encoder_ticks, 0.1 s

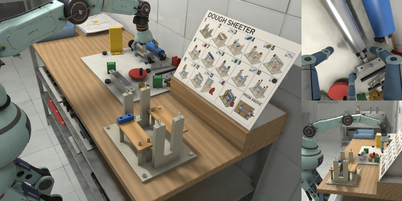R joints -11 62 37 -4 66 73, 705 130 57, 14 -1 -99, 48 -87 7, 100, tips 0 -58 146, 50 29 147, -50 29 147. Torso joints 280. Base. Camera 13 -978 660, 46 69 -56, 84 -54 2
1924,2748,2469,2007,2799,2876,100,0,-58,146,50,29,147,-50,29,147,280,0,0,2048

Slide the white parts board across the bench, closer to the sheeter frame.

1925,2758,2461,2008,2796,2875,101,0,-58,146,51,29,147,-51,29,147,280,0,0,2048
